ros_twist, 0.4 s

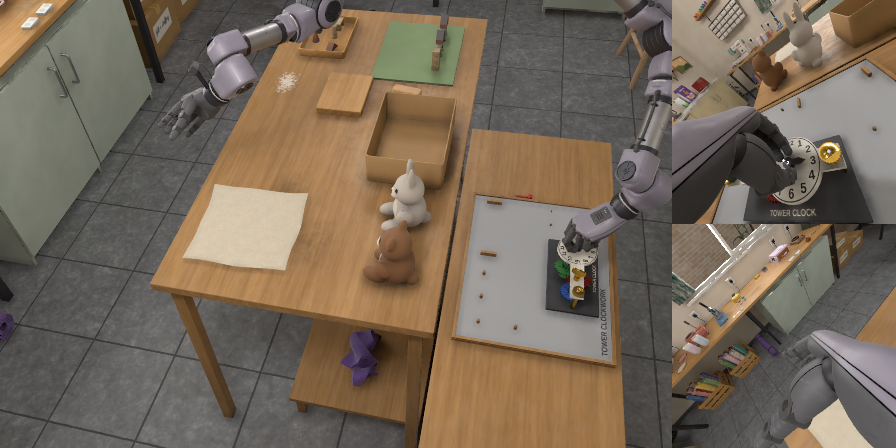R 774 -276 354, 87 -8 -49, -31 -86 -40, 96, tips 15 -12 123, 26 105 124, 5 106 125, -16 106 122, -40 102 103. L 241 546 93, 3 -2 -100, -77 64 -3, 17, tips 15 -31 124, 22 -63 125, 5 -63 125, -11 -40 61, -27 -39 55. Base. Camera 1312 867 1305, -45 -50 -74, -69 72 -6

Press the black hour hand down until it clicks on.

right_twist: {linear: {x: 0.000, y: 0.000, z: 0.000}, angular: {x: 0.00, y: 0.00, z: 0.00}}
right_gripper: {position: 0.096}
right_thumb: {thumb_x: 0.000, thumb_y: 0.000, thumb_z: 0.000}
right_index: {index_x: 0.000, index_y: 0.000, index_z: 0.000}
right_middle: {middle_x: 0.000, middle_y: 0.000, middle_z: 0.000}
right_ring: {ring_x: 0.000, ring_y: 0.000, ring_z: 0.000}
right_little: {little_x: 0.000, little_y: 0.000, little_z: 0.000}
left_twist: {linear: {x: -0.001, y: 0.000, z: 0.021}, angular: {x: 0.00, y: 0.00, z: 0.00}}
left_gripper: {position: 0.017}
left_thumb: {thumb_x: 0.000, thumb_y: 0.000, thumb_z: 0.000}
left_index: {index_x: 0.000, index_y: 0.000, index_z: 0.000}
left_middle: {middle_x: 0.000, middle_y: 0.000, middle_z: 0.000}
left_ring: {ring_x: 0.000, ring_y: 0.001, ring_z: 0.005}
left_little: {little_x: 0.000, little_y: 0.002, little_z: 0.006}
cmd_vel: {linear: {x: 0.000, y: 0.000}, angular: {z: 0.000}}
